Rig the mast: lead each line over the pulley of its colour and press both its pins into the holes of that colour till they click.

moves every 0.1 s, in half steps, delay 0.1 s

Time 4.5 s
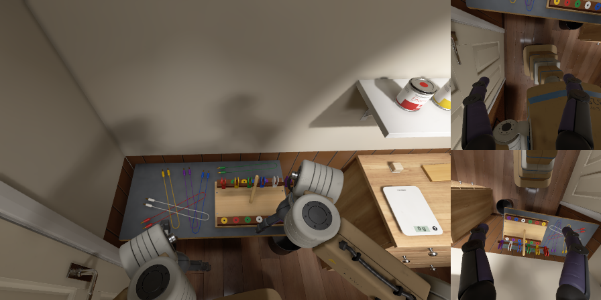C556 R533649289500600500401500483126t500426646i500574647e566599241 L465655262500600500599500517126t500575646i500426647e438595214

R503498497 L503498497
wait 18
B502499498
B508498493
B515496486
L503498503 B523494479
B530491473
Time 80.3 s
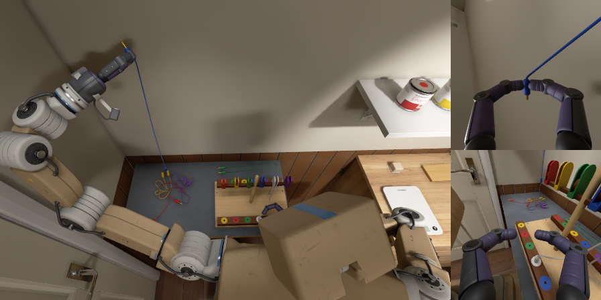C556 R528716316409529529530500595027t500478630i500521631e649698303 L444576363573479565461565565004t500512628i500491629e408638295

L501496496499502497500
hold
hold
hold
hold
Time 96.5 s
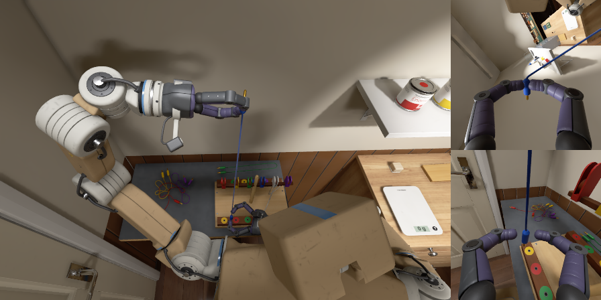C556 R498716317409530529530500595027t500478630i500521631e619703312 L504575318599517503484585550004t500512629i500491629e425617304

R503500499
Rt500504500i500495500
Rt500503500i500495500
Rt500503500i500495500
R501498496t500503500i500495500
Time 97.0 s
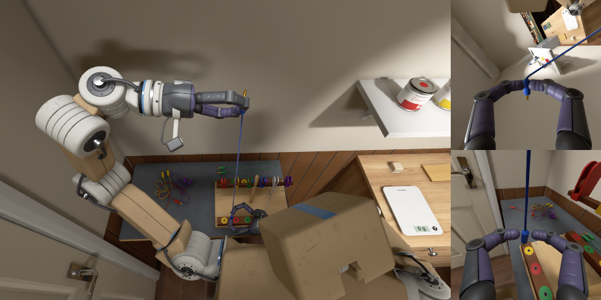C556 R499717317409530529530500595015t500483630i500515631e619703312 L504575318598517503484585550004t500512629i500491629e425617304

Rt500503500i500495500
Rt500504500i500495500
Rt500502498i500494497
Rt500509493i500484488
Rt500516488i500475479
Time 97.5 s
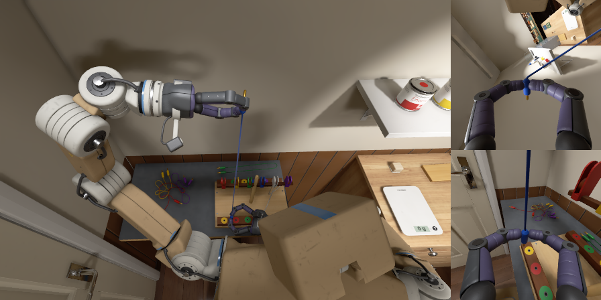C556 R498717317409530528530500595008t500486630i500510631e619703311 L504575318599517503484585550004t500512629i500491629e425617304

Rt500518488i500474479
Ri500474481
hold
Rt500517489 L505500498
L514514501500496500500
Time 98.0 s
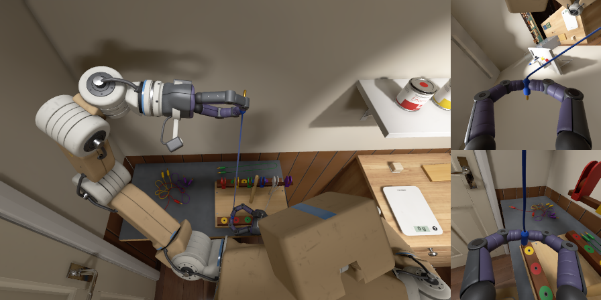C556 R498717317409530528530500595005t500487628i500509629e619703311 L504575318599517503484585550004t500512629i500491629e425617305

R505498498 L528532507501492498500
R519502501 L542548512500488496500
R537506504500502500500 L555554519500486496500
R555508509500504500500e551498490 L570552523500486496500
R564510508503506499500e559498487 L578546526501486496500
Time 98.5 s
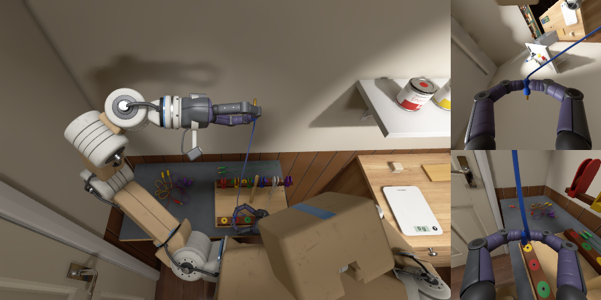C556 R503718318409530529531500595005t500488629i500509629e625704310 L514586323598515512481586548004t500512629i500491629e424627314

R567512509503506499500e563498482 L580544527501484496500
R567514509500506500500e563500476 L578542526501484496500e518506524
R567512509500506500500e565498472 L576538526500484494500
R567512509502506501500e564496469 L570536525500486496500
R565512509502506501500t500518488i500473480e562494469 L553528519501488496500
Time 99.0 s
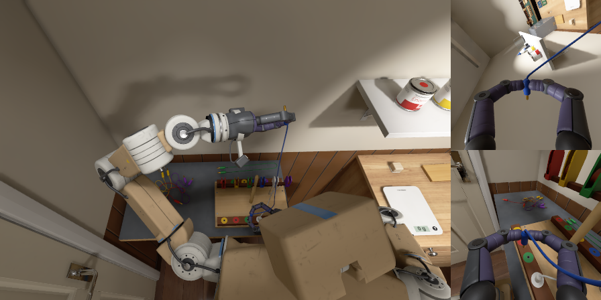C556 R520721321411530534536499593005t500488629i500509629e642703304 L534597331596510526479586546004t500512629i500491629e430628321

R565512511e561492466 L538518513501492498500
R563516510501504498500e557490464 L520508504
R561520509501506498500e551492462
R552532505e541498462
R539542505e528506466
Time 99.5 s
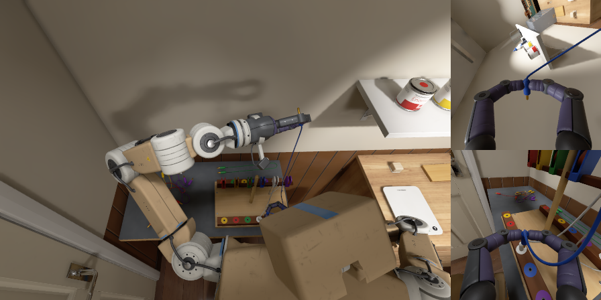C556 R538727324413530539540498592005t500488629i500509629e656702294 L540601334595509530477586545004t500512629i500491629e432628322

R525542503e514510475
R512532503e503510486 L501498498
R503516499e498506495
Re498504499
hold
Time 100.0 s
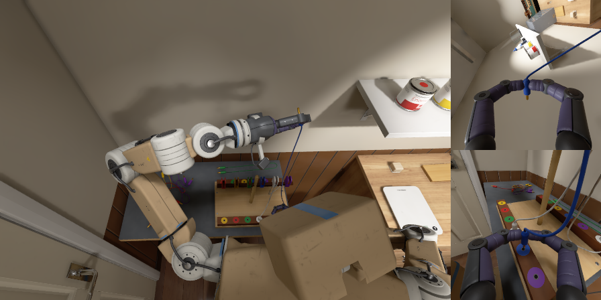C556 R541735325413530539540498592005t500488629i500509629e658704290 L540601334595509530477586545004t500512629i500491629e432628323

R499498497
hold
hold
hold
R499498497 L499498497
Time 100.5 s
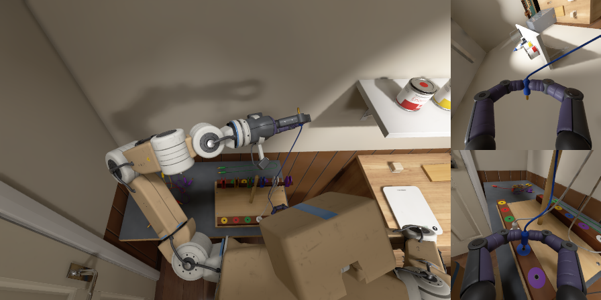C556 R541735325413530539540498592005t500488629i500509629e658704290 L540601334595509530477586545004t500512629i500491629e432628322

hold
hold
hold
hold
hold
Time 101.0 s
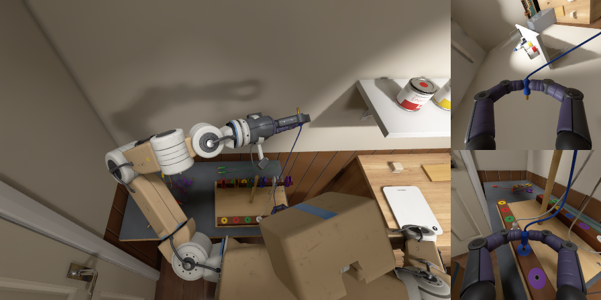C556 R541735325413530539540498592005t500488629i500509629e657704290 L540601334595509530477586545004t500512629i500491629e432628322

hold
hold
hold
hold
hold
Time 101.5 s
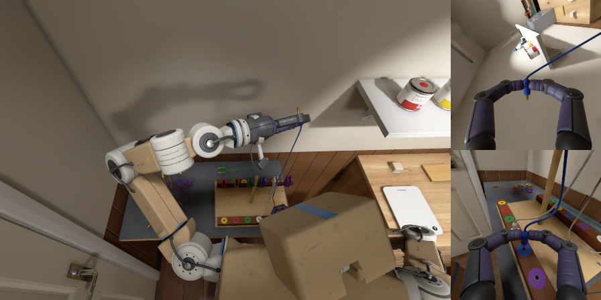C556 R541735325413530539540498592005t500488629i500509629e657704290 L540601334595509530477586545004t500512629i500491629e432628322

hold
hold
hold
R499502497
R499506497
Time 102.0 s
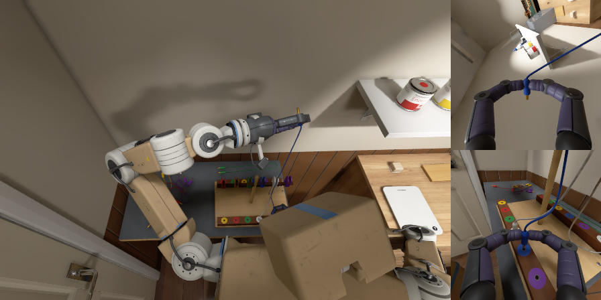C556 R541735325413530539540498592005t500488629i500509629e657704290 L540601334595509530477586545004t500512629i500491629e432628322

R501508498
R501508498
R501510498
R501510496
R501510496
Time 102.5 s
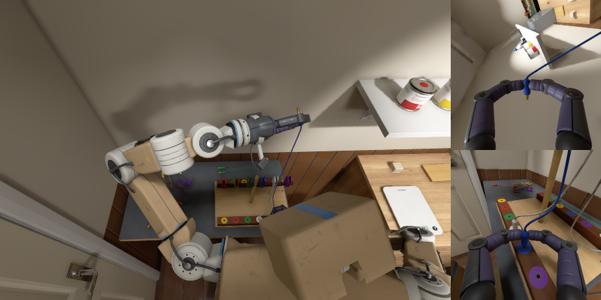C556 R541738325413530539540498592005t500488629i500509629e657706289 L540601334595509530477586545004t500512629i500491629e432628322

R501512496
R501514498
R501514498
R501516496
R501520496e496504499
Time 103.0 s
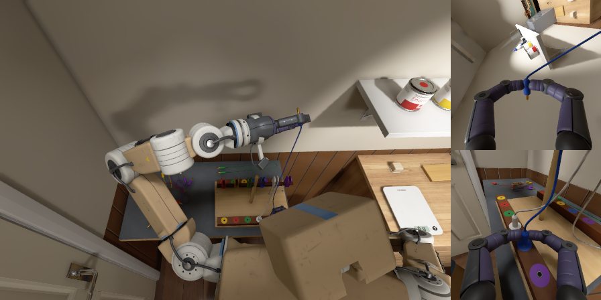C556 R541740325413530539540498592005t500488628i500509629e656707288 L540601334595509530477586545004t500512629i500491629e432628322

R501520496e496504500 Li500527478
R501516496e496504499
R501516496e496504499
Re497504497
R503508497
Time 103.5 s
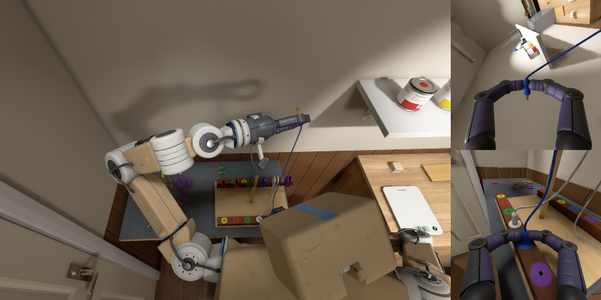C556 R541741325413529539540498592004t500488628i500509629e656707289 L540601334595509530477586545004t500512629i500491629e432628323

R504500495
R506498496500502500500
Ri500472478
hold
hold
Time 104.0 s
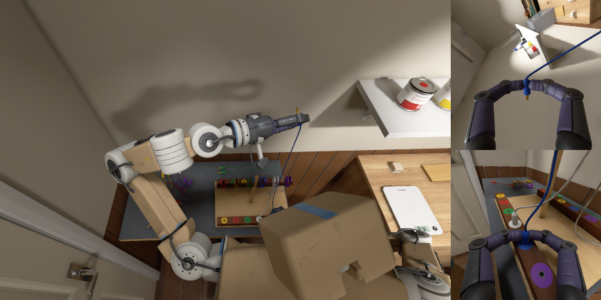C556 R540741325413530539541498591004t500489628i500509630e656707288 L540601334595509530477587545004t500512629i500491629e432628322

R503498497t500513492i500478484 L491500512
R501496498t500504498i500491496 L479500531
Rt500499500i500500501 L466502553
Rt500497500i500502500 L458506563
Rt500496500i500504499 L453508570
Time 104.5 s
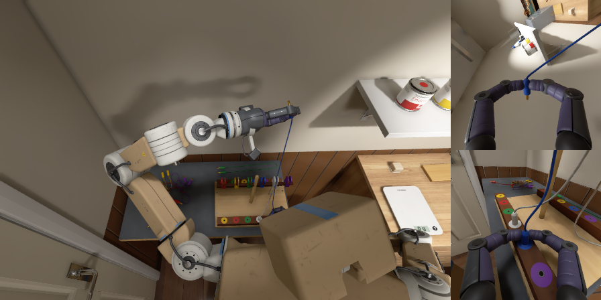C556 R541741325413530539541498591008t500486629i500511631e656707288 L533602344595509530477586545004t500512629i500491629e428634323

R501494498t500489502i500512499 L451508571
R512480492t500490501i500512499 L452512573
R525464486t500496500i500508500 L452516572
R537446482500498500500i500502501 L453522570
R540432479t500502500e547446495 L455526566
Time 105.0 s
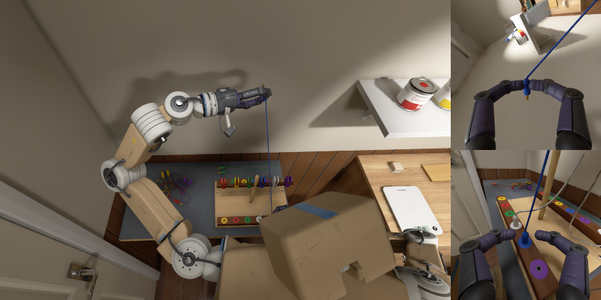C556 R545735323413530539540498591028t500477629i500522630e661703287 L520606363595509530478587545004t500512629i500491629e423642322

R533420476500494500500 L456530569
R511420477499492502500 L458532567
R471434480499490502500 L463536571500498500500
R435458481499490502500 L475542570
R418472485499490502500 L496562554496500500500
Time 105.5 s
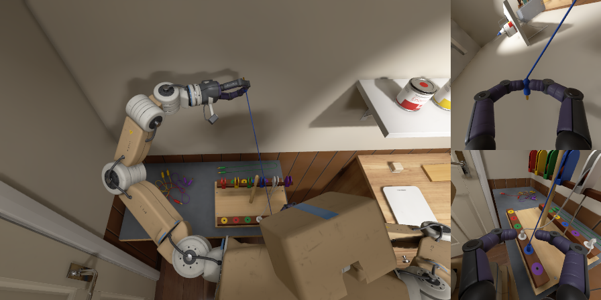C556 R542718318411530533535499594027t500478630i500521631e662695293 L510616382595509530477586545004t500512629i500491629e423647324

R422480486499492502500 L514584529487502501500e503532510
R439486487499494502500 L528602507470506501500e500536506
R457490489500496500500 L532612495452510501500
R479494494 L536614491441510498500
L535614492432510497500
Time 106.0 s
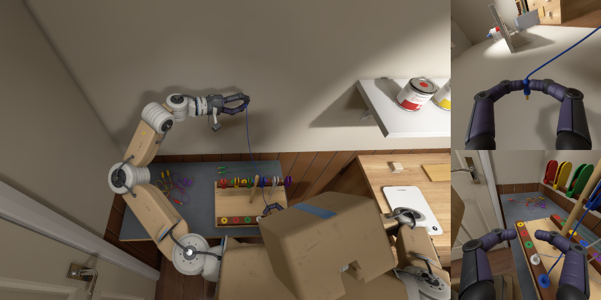C556 R528715316409530529530500595027t500478630i500521631e649697303 L516642386597517520480596518004t500512629i500491629e423657326

L534616490426508497500
L530612488424506496500
L526608484425504494500
L525608480424504496500
L524608477423504498500
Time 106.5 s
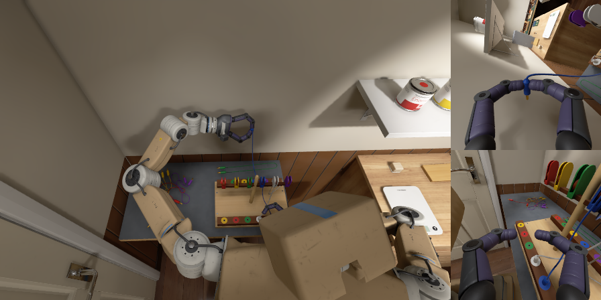C556 R528715316409530529530500595027t500478630i500521631e649697304 L523672383598519502484587454004t500512629i500491629e428671330

L523608475423504498500
L520608471425502500500
L520612467426502503500
L520612465428500504500
L520612465433500506500e529548498
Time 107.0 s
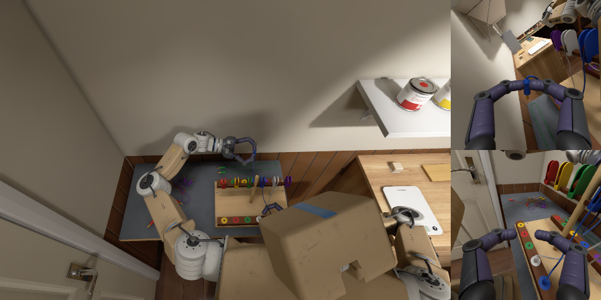C556 R528715316409530529530500595027t500478630i500521631e649697304 L528702375598515488483538409004t500512629i500491629e434686330

L520612465439500508500e530542499
L522606466450500508500
L517592472469498507500t500482488i500527479
L512576481
L506558490499500504500
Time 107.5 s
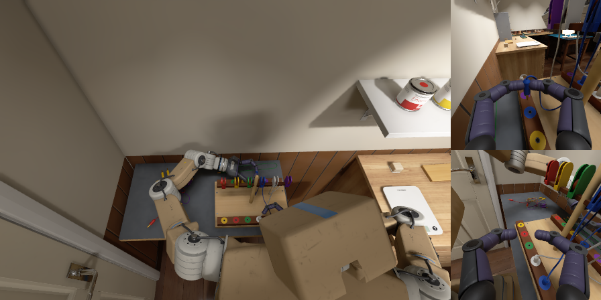C556 R528715316409530529530500595027t500478630i500521631e649697303 L532728368597515483482501402004t500512629i500491629e441697329

L502540494
L501518498
L501504496
hold
hold
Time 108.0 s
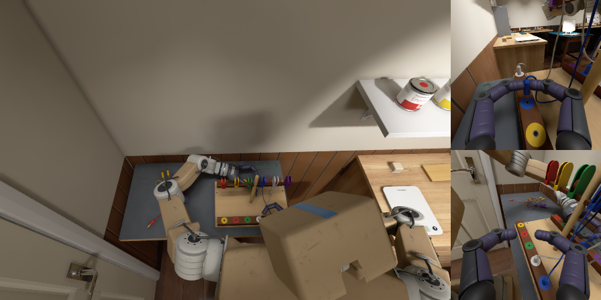C556 R528715316409530529530500595027t500478630i500521631e649697303 L533734368597515482482501402004t500512629i500491629e443698330

hold
hold
L501496498
hold
hold
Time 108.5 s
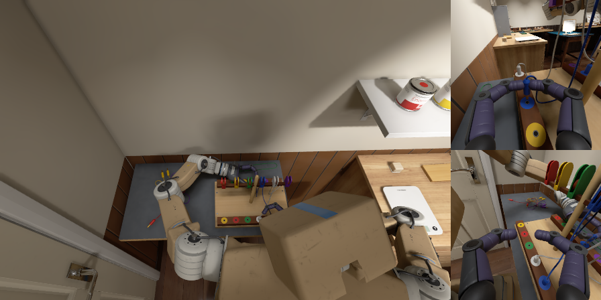C556 R528715316409530529530500595027t500478630i500521631e649697303 L533734368597516482482501402004t500512629i500491629e443698330

hold
L501502498
L501506498
L501506498
L501506498
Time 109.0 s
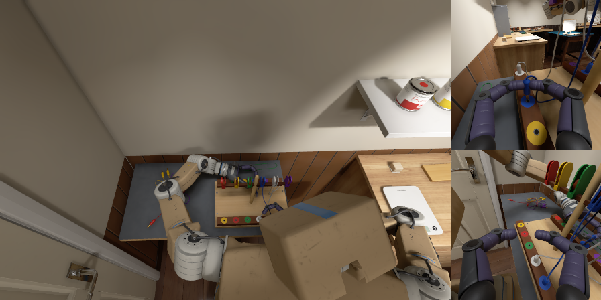C556 R528715316409530529530500595027t500478630i500521631e649697303 L533735368597516482482501402004t500512629i500491629e444698330

L501506498
L500504496
L500502496
L496502499
L496502499
